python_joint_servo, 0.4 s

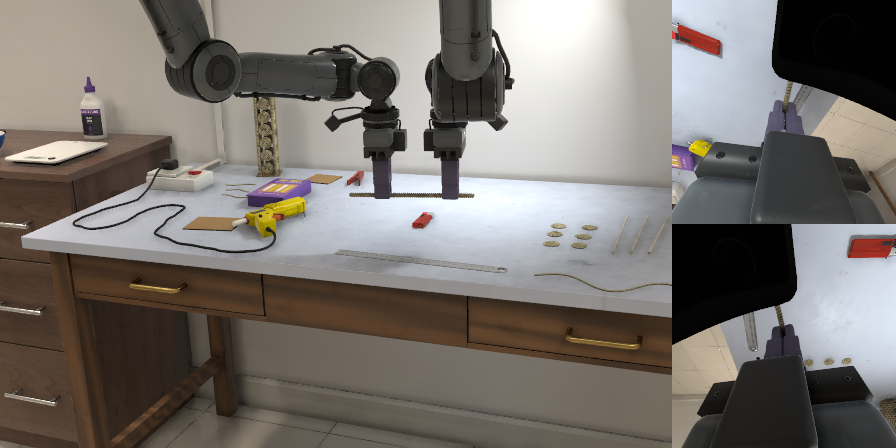R joints 12 -2 -12 77 -36 -89 -52, 470 -111 112, 0 0 -100, 98 17 0, 6. L joints 19 -5 -25 68 -53 -85 -2, 448 11 112, 0 0 -100, -98 -17 0, 6. Torso joints 589. Base. Camera -1006 -524 534, 88 38 -30, 39 -92 -5
right.servo_j([0.211, -0.032, -0.211, 1.344, -0.633, -1.550, -0.901])
right.gripper.move(0.006)
left.servo_j([0.331, -0.081, -0.439, 1.185, -0.928, -1.480, -0.029])
left.gripper.move(0.006)
torso.move(0.589)
base.move(0.000, 0.000, 0.000)

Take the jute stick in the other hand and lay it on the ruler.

right.servo_j([0.212, -0.030, -0.215, 1.344, -0.631, -1.552, -0.899])
right.gripper.move(0.036)
left.servo_j([0.329, -0.082, -0.433, 1.186, -0.931, -1.475, -0.031])
left.gripper.move(0.003)
